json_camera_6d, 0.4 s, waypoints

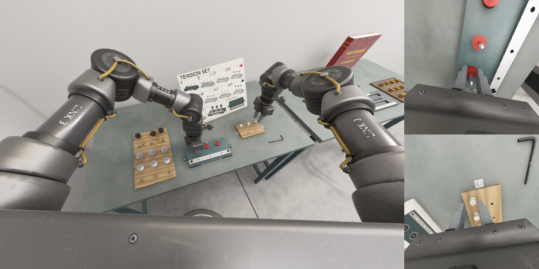R 327 -96 795, 0 59 81, 30 77 -56, 29. L -36 76 703, 0 58 81, 30 77 -56, 21. Base. Camera 645, 0 -59 -81
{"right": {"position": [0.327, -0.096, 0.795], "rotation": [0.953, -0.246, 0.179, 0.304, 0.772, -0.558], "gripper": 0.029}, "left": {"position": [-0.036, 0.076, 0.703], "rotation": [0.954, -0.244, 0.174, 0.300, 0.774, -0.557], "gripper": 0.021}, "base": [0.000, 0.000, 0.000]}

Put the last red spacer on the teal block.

{"right": {"position": [0.326, -0.096, 0.795], "rotation": [0.955, -0.245, 0.170, 0.298, 0.776, -0.556], "gripper": 0.029}, "left": {"position": [-0.036, 0.077, 0.703], "rotation": [0.956, -0.236, 0.176, 0.295, 0.779, -0.554], "gripper": 0.049}, "base": [-0.001, 0.000, 0.001]}
